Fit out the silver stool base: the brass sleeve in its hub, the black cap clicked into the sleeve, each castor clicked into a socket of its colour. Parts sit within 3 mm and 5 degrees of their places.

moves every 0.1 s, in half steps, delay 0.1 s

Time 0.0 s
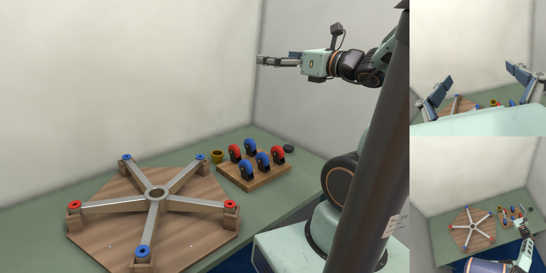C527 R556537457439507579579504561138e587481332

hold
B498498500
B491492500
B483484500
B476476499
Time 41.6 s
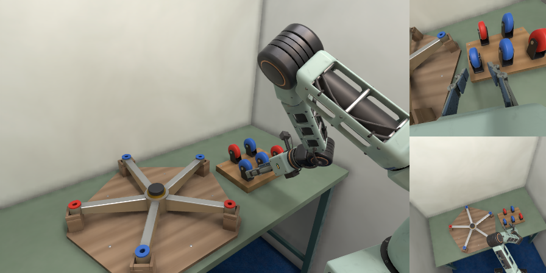C527 R554637457455565561581500559057e542522381

R476536529
R485524522
R490512513
R497506506
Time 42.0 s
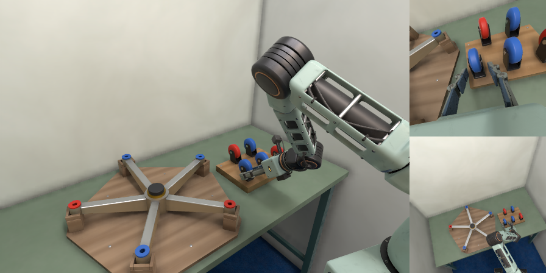C527 R549643463455565561581500559057e541529384

hold
R500500500
R498500500500500500460
R500500500500500500460
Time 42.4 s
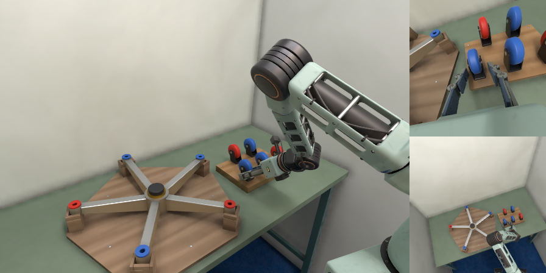C527 R549644464455565561581500559057e540529385

R500500500500500500460
R500500500500500500460
R500500500500500500460
hold
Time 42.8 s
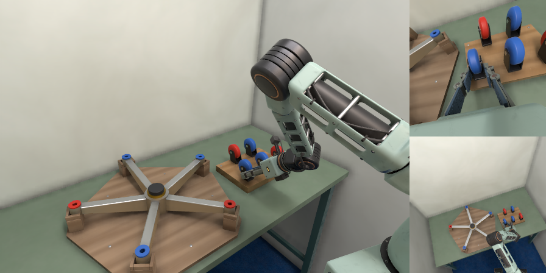C527 R549644464455565561581500559034e540529384

hold
hold
hold
hold
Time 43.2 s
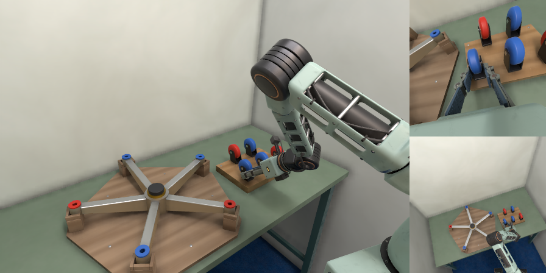C527 R549644464455565561581500559034e540529385

R500484500
R500468500e502474482
R500452500
R494442501
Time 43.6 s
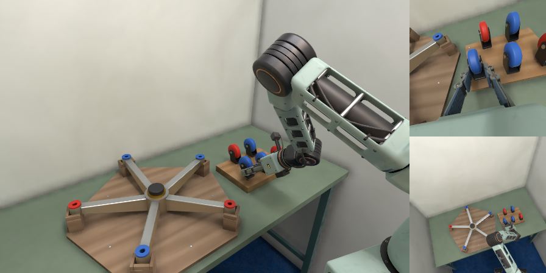C527 R549640464455565561581500559034e541527383

R472434511502502500500
R447432519
R426440525
R418450528500502500500e499472462
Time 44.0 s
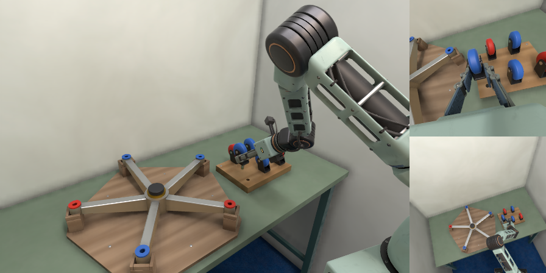C527 R541626467456565562581500558034e544515375

R412460529e494486469
R409464531500502500500e497490479
R409466531e498494488
R411470531
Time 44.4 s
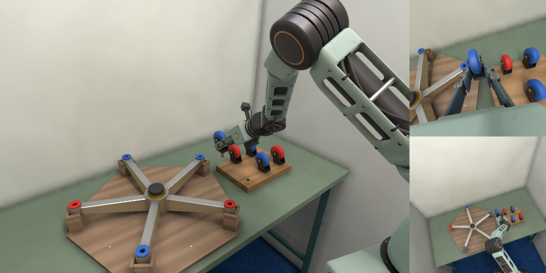C527 R522617473457566562582500557033e544510368

R418478528
R428484525500502500500
R450496516
R471506508
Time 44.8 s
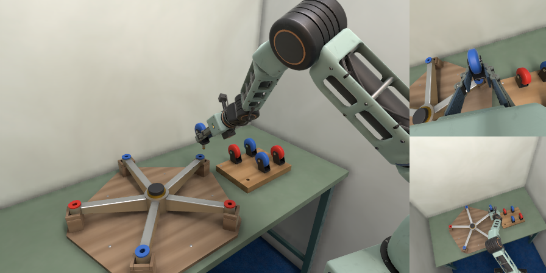C527 R505613480458566562583499556033e544511369

R487508504
hold
hold
hold
hold
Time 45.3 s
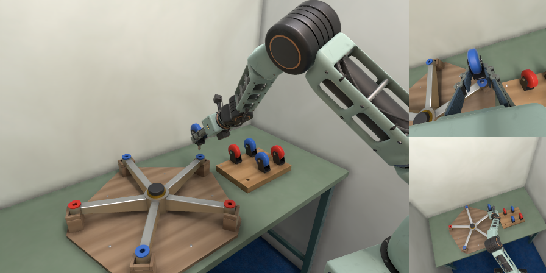C527 R502614480458566562583499556033e543513370

R503512492
R508526487
R506530489
R503526494
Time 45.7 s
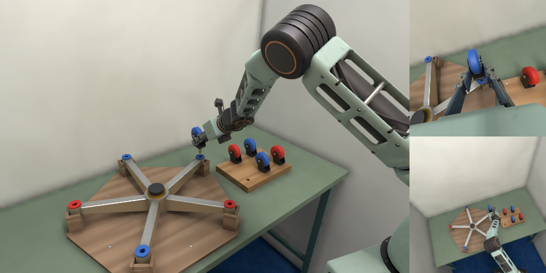C527 R503618479458566562583500556033e541514369

R502522498
R500520500
R500524500
R502528498
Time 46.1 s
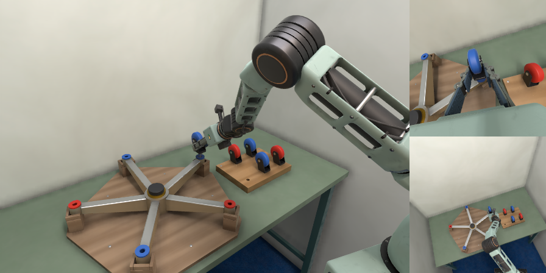C527 R503623478458566562583499556034e537518369

R502528498500500500500
R502526498498500498500
R502530498497500496500
R502542496493500493500
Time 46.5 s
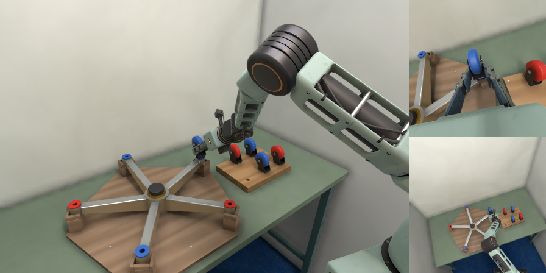C527 R503626478457565563582500557033e535522370

R502552496493500493500
R504562497491500491500
R505564495
R495508505498500500500
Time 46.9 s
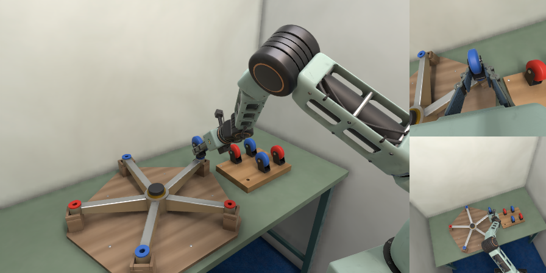C527 R503627478457565562582500557033e536523371

hold
hold
hold
hold
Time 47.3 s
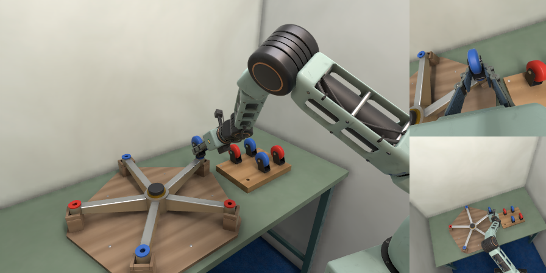C527 R503627479457565563582500557033e536522371

hold
R500506500
hold
R500504500
R502504498
